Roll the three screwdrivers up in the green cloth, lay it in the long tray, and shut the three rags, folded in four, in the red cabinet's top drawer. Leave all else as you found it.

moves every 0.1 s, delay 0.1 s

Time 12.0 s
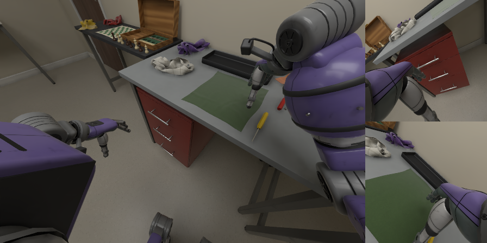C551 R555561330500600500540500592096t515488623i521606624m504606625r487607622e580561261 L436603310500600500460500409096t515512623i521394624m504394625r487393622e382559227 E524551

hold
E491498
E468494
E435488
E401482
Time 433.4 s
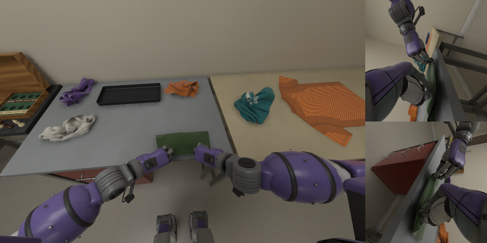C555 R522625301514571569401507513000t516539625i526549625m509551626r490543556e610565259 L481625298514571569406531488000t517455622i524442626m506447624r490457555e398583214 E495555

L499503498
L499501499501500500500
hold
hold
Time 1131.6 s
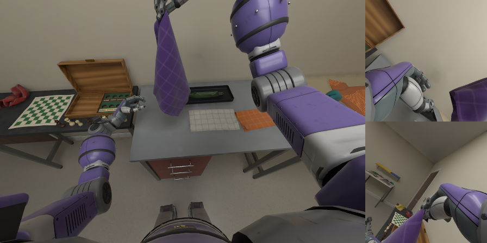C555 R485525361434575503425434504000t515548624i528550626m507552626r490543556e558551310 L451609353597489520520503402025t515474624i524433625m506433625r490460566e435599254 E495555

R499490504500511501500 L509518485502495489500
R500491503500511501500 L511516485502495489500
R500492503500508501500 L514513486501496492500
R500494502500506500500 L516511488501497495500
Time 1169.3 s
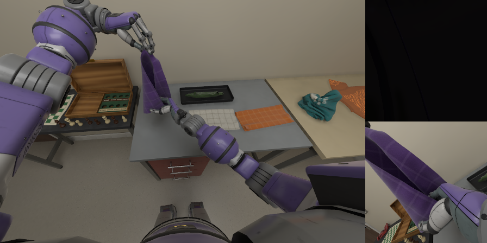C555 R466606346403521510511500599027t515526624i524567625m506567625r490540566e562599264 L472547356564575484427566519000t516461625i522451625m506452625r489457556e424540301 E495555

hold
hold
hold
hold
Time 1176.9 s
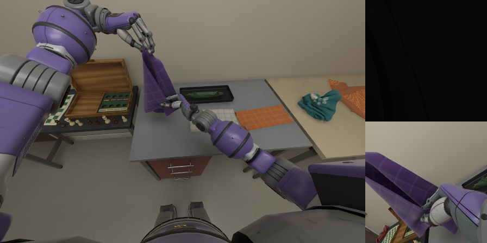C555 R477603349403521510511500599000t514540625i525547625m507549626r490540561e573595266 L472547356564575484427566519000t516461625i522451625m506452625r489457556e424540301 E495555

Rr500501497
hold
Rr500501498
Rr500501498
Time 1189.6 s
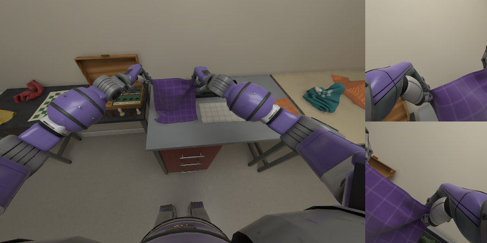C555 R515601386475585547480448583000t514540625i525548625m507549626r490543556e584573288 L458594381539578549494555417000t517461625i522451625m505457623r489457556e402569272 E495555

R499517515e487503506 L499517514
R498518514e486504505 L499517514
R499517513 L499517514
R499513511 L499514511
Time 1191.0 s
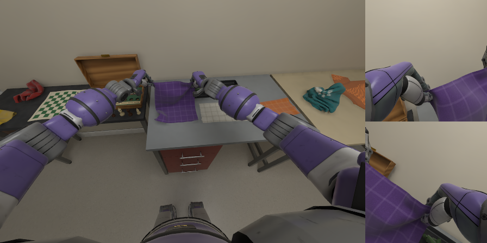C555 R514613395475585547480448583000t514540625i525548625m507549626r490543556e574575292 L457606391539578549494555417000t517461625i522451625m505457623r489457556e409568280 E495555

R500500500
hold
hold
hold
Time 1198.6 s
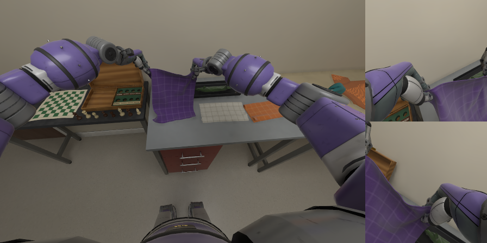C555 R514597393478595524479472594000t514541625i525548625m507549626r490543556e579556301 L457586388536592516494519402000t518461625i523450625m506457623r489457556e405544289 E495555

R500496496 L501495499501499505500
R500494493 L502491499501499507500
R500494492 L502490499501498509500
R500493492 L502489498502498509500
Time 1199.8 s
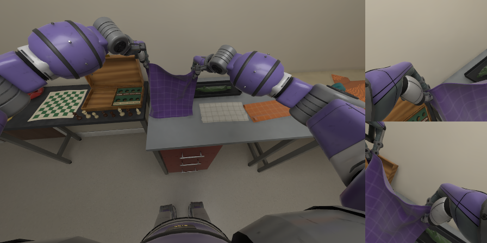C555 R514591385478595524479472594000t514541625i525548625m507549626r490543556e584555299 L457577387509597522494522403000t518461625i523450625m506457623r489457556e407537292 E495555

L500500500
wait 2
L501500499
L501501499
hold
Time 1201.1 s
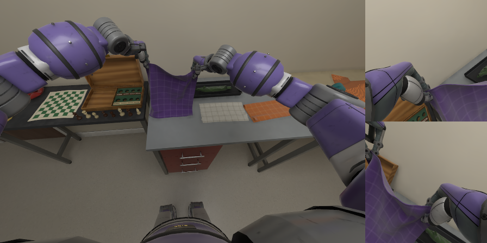C555 R514591386478594524479471593000t514541625i525548625m507549626r490543556e584556299 L457578388509597522494523403000t518461625i523450625m506457623r489457556e407537292 E495555

R498508512504500500500 L498512510504501499500
R499509512504500500500 L498513510504500499500e503506501
R499509513504500500500 L497513510505500499500
R499509513504500500500 L497514510505500499500
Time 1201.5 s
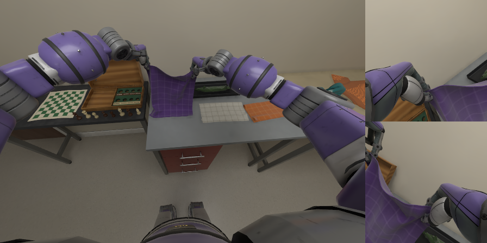C555 R513595391477593529479466592000t514541625i525548625m507549626r490543556e581558300 L457583392510596527493528404000t518461625i523450625m506457623r489457556e408540292 E495555

R498510512504500501500 L498514509504500499500
R499511511504500501500 L498513508504501500500
R499511511504500500500 L498514507505501500500
R498511511504500500500 L498515507505500499500
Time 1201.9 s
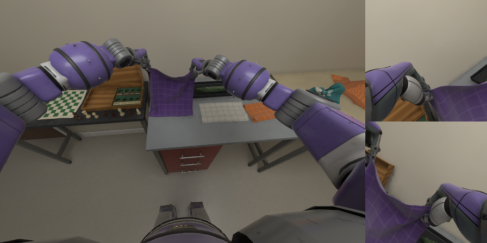C555 R512599396476591534479461590000t514541625i525548625m507549626r490543556e577560300 L456588396511594533493534406000t518461625i523450625m506457623r489457556e410544293 E495555

R498511510504500500500 L498516507504500499500
R499512510504500500500 L498516507504500500500
R499512510504500500500 L498515506504500500500
R499513510504500501500 L499516506505500499500
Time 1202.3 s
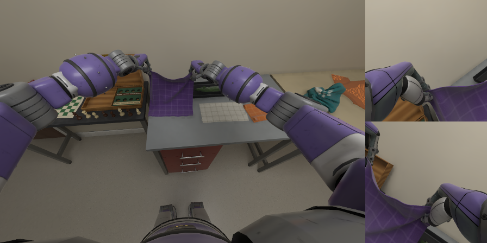C555 R512603401476589539479456588000t514541625i525548625m507549626r490543556e573563301 L455595399512592538493539408000t518461625i522450625m506458623r489457556e412549292 E495555

R499513509505501501500 L498516506505501499500
R499514509505501500500 L498516505504501499500
R498514508504500500500 L499515504504500499500
R499511507503500500500 L499513503504500500500
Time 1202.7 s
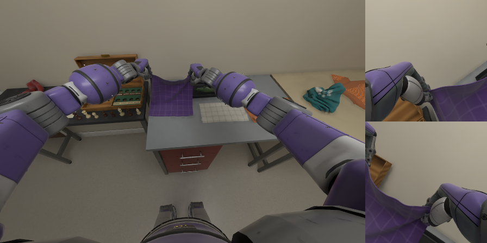C555 R511609405476586544480451585000t514541625i525548625m507549626r490543556e567567301 L454601402513589544493545411000t518461625i522451625m506458623r489457556e415555292 E495555

R500509505502500500500 L499510502503500500500
L500505502
L500502501
R500500500
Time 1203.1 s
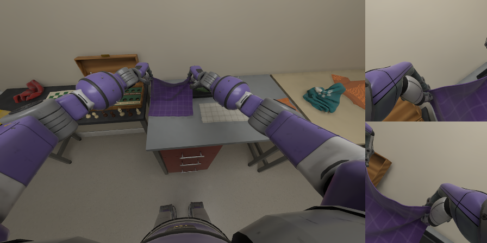C555 R511613407475585547480448583000t514541625i525548625m507549626r490543556e563569301 L454606403514587547493549413000t518461625i522451625m506458623r489457556e418559291 E495555

hold
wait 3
L499500500
hold
hold
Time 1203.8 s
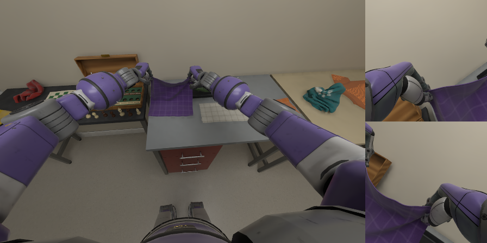C555 R511613407475585547480448583000t514541625i525548625m507549626r490543556e562569301 L454606403514587548493549413000t518461625i522451625m506458623r489457556e418559291 E495555

hold
hold
R500504503502500500500 L499504504501500500500
R499509505503501501500 L498509508503500500500
R498514505503501501500 L497515510504501501500
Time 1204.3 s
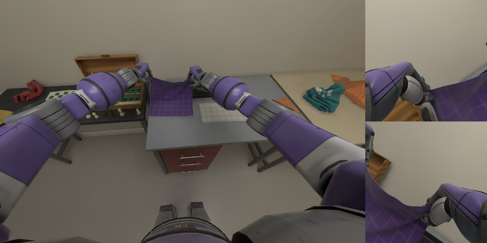C555 R511614408475584548480447582000t514541625i525548625m507549626r490543556e562569301 L453607404514586548493550413000t518461625i522451625m506458623r489457556e418560292 E495555

R498514504504501501500 L497517509505501501500
R499514502505501501500 L497516506506500501500
R499515499504501501500 L498516500505500501500
R500515493504501501500 L499515494505500501500
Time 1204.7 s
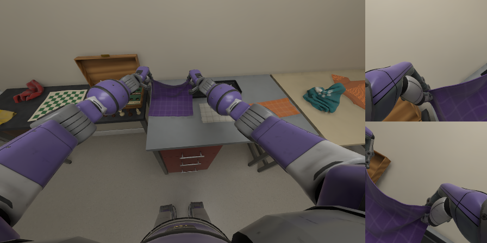C555 R510620410475581553482442579000t514541625i525548625m507549626r490543556e554573299 L452613407513583554492556417000t518461625i522451625m506458622r489457556e426565292 E495555

R500513489504501501500 L499514489505501501500
R501511485504501501500 L500514484505501500500
R500509483504501501500 L499512482506500500500
R500510483504501501500 L499513481505500501500
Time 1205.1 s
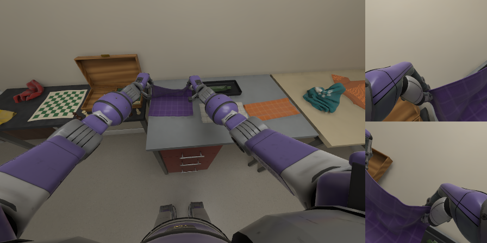C555 R510625405474577558484438577000t514541625i525548625m507549626r490543556e551581293 L452619402513579560490561421000t518461625i522451625m506458622r489457556e428574286 E495555

R501510484504501501500 L500512482505500501500
R501511485504501501500 L500512483505500501500
R500511486503501501500 L501513484504500500500
R500511487503501501500 L501513485504501500500
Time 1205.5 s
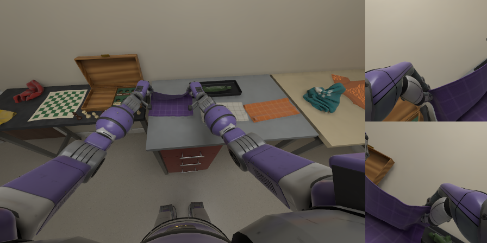C555 R510629398474574562486433573000t514541625i525548625m507549626r490543556e549589284 L451624395512575565489566426000t518461625i522451625m506458622r489457556e429585276 E495555

R501510487503501501500 L500513485504501501500
R500511487503501500500 L500514485504500501500
R500511488503501500500 L500514485503500500500
R500512489 L500515486
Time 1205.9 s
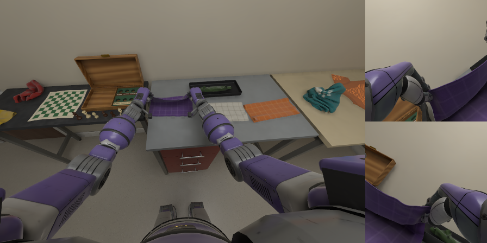C555 R510633393474571565487430571000t514541625i525548625m507549626r490543556e546594278 L451630389512571569488570430000t518461625i522451625m506458622r489457556e433591269 E495555

R500512490 L501515488
R499512490 L501515488
R500513490 L500515488
R500511492 L500513490
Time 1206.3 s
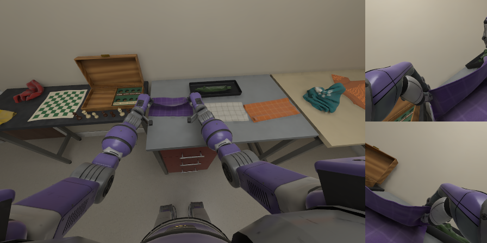C555 R510639389474570566488430570000t514541625i525548625m507549626r490543556e544596274 L451636383512571569488570430000t518461625i522451625m506458622r489457556e435595264 E495555

R500507495 L500509494
L500506497
hold
R500500500
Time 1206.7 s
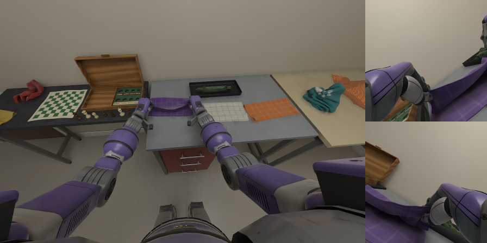C555 R510641387474570566488430570000t514541625i525548625m507549626r490543556e543597272 L451639381512571569488570430000t518461625i522451625m506458622r489457556e437596262 E495555

hold
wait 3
R500502499 L500502499
R500504498 L500505497
R500506497 L501508495
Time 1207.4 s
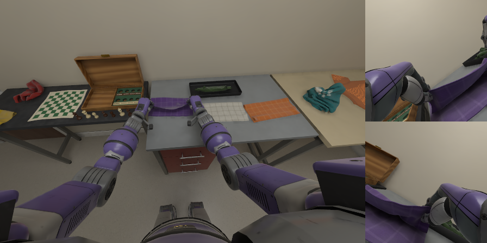C555 R510642387474570566488430570000t514541625i525548625m507549626r490543556e543597272 L451640381512571569488570430000t518461625i522451625m506458622r489457556e437596262 E495555

R500506496 L501509494
R500507495 L501510493
R500507495 L500509493
R500508496 L500509494
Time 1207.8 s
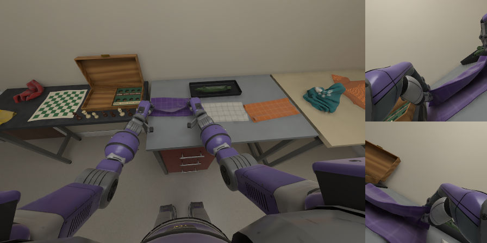C555 R510644385474570566488430570000t514541625i525548625m507549626r490543556e542597272 L452643378512571569488570430000t518461625i522451625m506458622r489457556e438597261 E495555

R500507496 L500509494
R500505497 L500508495
R500504498 L500505497
R500502499 L500503498
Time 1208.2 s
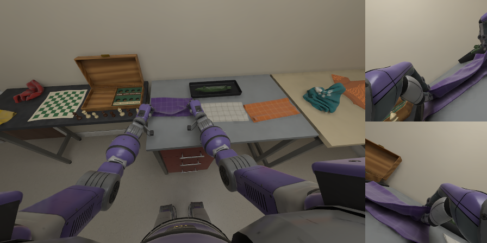C555 R510647383474570566488430570000t514541625i525548625m507549626r490543556e541597271 L452647376512571569488570430000t518461625i522451625m506458622r489457556e440598260 E495555

hold
hold
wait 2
Rt504527487i495488494m498486491 Lt501472487i497514494m499505496
Rt503514493i498498498m499496495r500499503 Lt499485493i500504498m500496500r501501504
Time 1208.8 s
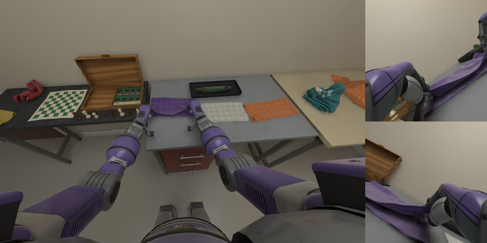C555 R510648383474570566488430570000t514541625i525548625m507549626r490543556e541597271 L452648375512571569488570430000t518461625i522451625m506458622r489457556e440598260 E495555

Rt502498499i500509501m500509499r500498508 Lt498501498i501492500m501485502r501503507
Rt502490501i502512501m501513500r500499507 Lt497507499i501488500m500485502r500501506
Rt501488501i500513500m500512500r500499506 Lt497509500i500488499m500481504r500501506
Rt500492501i500507500 Lm500489502r500500504
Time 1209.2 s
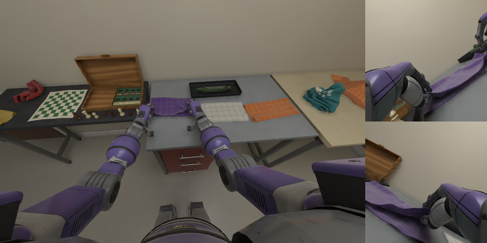C555 R510648383474570566488430570008t515536624i524559626m507559625r490541563e541597271 L452648375512571569488570430006t516465623i523442625m506444624r490459562e440598260 E495555

Ri500502499m500502500 Lt500503501i500497500m500495501
Ri500499500 Lm501500500
Rt500501500 Lt500499500i500501500m500501500
Rm500499500 Lm500501500
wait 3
R502500496 L500500496
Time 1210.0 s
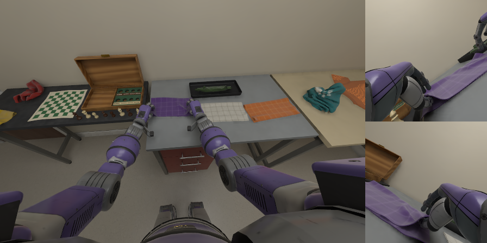C555 R510648383474570566488430570016t515531625i524563626m506562625r490540566e541597271 L452648375512571569488570430016t515469624i523438625m506437625r490460566e440598260 E495555

R505500491 L499499492
R507499485 L498499487
R508498483 L498498485
R508497482 L498497483
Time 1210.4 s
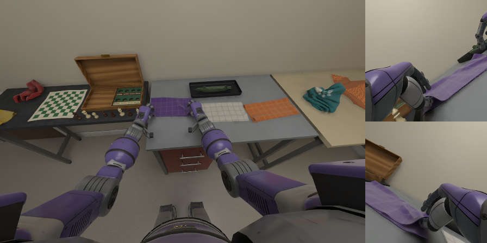C555 R512647380474571566488430570016t515532625i524563626m506562625r490540566e543599267 L451647372512571569488570430016t515469624i523438625m506438625r490460566e439599256 E495555

R508496482 L499496484
R508496482 L499496484
R507495482 L500495484
R507494483 L500494485
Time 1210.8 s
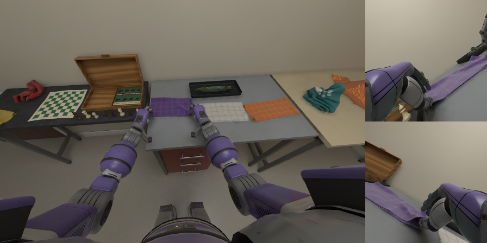C555 R515646372474571566488430570016t515532625i524563626m506562625r490540566e549603257 L451646365512571569488570430016t515469624i523438625m506438625r490460566e436602247 E495555

R507493483 L500493485
R507492484 L501491484
R506491484 L501491484
R505492487 L501492488
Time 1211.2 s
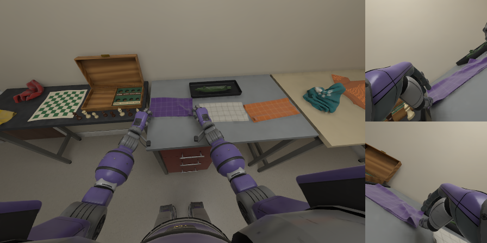C555 R518643365474571566488430570016t515532625i524563626m506562625r490540566e554604248 L451643359512571569488570430016t515469624i523438625m506438625r490460566e433603239 E495555

R503494491 L501494492
R502496496 L500497496
hold
R500500500 L500500500
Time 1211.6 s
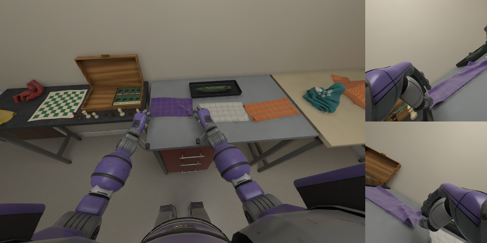C555 R520640360474571566488430570016t515532625i524563626m506562625r490540566e557605244 L451640355512571569488570430016t515469624i523438625m506438625r490460566e431603235 E495555

hold
L500499500
R500499501
Re502503500 L500499501501500500500e500503499
Re504506499 L500499501e498506499
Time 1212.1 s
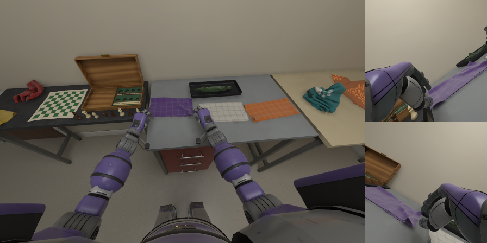C555 R520640361474570566488430570016t515532625i524563626m506562625r490540566e557605244 L451640355512571569488570430016t515469624i523438625m506438625r490460566e431603235 E495555

R501500500e506509499 Le494509498
R500495501e507511499 L500496501e491510498
Re508514499 Le489512498
Re508516499 Le488514499
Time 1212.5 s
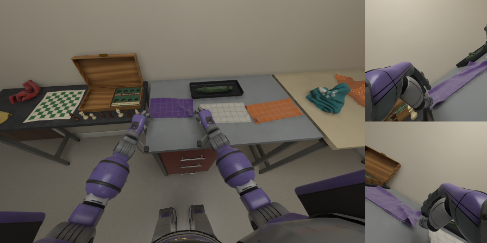C555 R520636355474571566488430570016t515532625i524563626m506562625r490540566e559604238 L452636349512571570488571430016t515469624i523438625m506438625r490460566e430602228 E495555

Re509518500 Le486516499
Re511519501 Le485517500
Re511521502 Le485518500
Re511522502 Le485518501
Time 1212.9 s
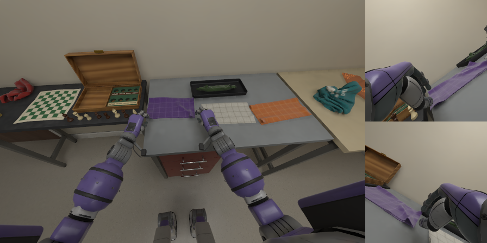C555 R521627348474571566488430570016t515532625i524563626m506562625r490540566e564602230 L452627342512571570488571430016t515469624i523438625m506438625r490460566e425599221 E495555

R500499500e510522503 L500499500e485518502
R500499500e510521503 L500499500e485517503
Re509520504 L500500500500500500500e486517503
Re509521505 Le487517504
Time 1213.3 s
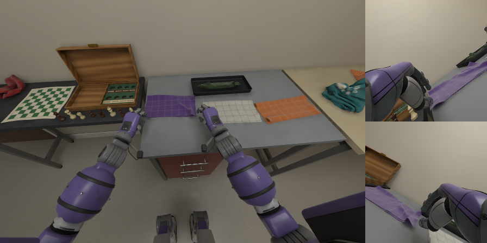C555 R522616342474571566488430570016t515532625i524563626m506562625r490540566e569601226 L453616336512571570488571430016t515469624i523438625m506438625r490460566e419596216 E495555

R500500500e508520505 Le488517504
Re508520506 L500501500e488516505
R500501500e507519506 Le489515505
Re505516505 Le491513504
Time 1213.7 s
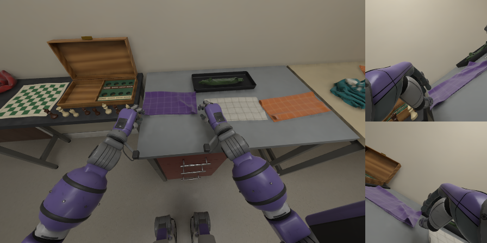C555 R522606338474571566488430570016t515532625i524563626m506562625r490540566e573599224 L453606333512571570488571430016t515469624i523438625m506438625r490460566e413593214 E495555

Re504513504 Le493511504
Re504510504 L500501500e495508503
R500501500e503507503 Le496506502
R500502500e501505501 L500501500
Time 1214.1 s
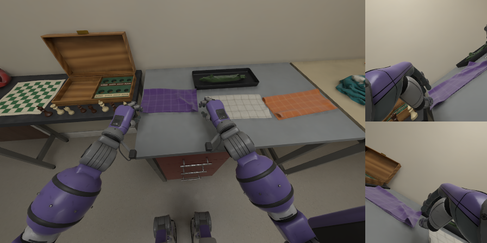C555 R522600336474570566488430570016t515532625i524563626m506562625r490540566e575599225 L453600331512571570488571430016t515469624i523438625m506438625r490460566e410592214 E495555

R500502500e500503500
hold
hold
hold
R500501499 L499501498 B501499500
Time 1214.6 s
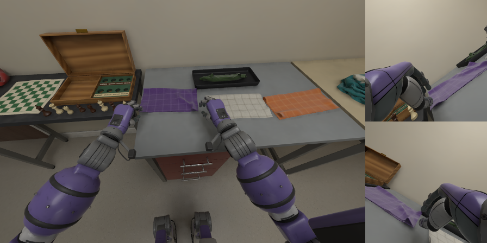C555 R522599336474570566488430570016t515532625i524563626m506562625r490540566e575599225 L453599331512571570488571430016t515469624i523438625m506438625r490460566e409592214 E495555

R499501496 L499501496 B503499500
R498500494 L499501494 B506498500
R497501492 L497501492 B508497500
R497501490 L497501489 B511496499
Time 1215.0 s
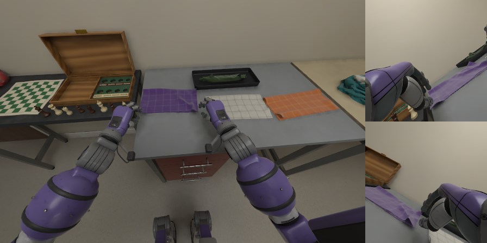C555 R521599334474570566488430570016t515532625i524563626m506562625r490540566e575599223 L453599329512571570488571430016t515469624i523438625m506438625r490460566e409591212 E495555

R497501487 L497500487 B512496499
R496500486 L496501487 B513495500
R496500485 L496500486 B514495500
R496500486 L496500485 B514495499
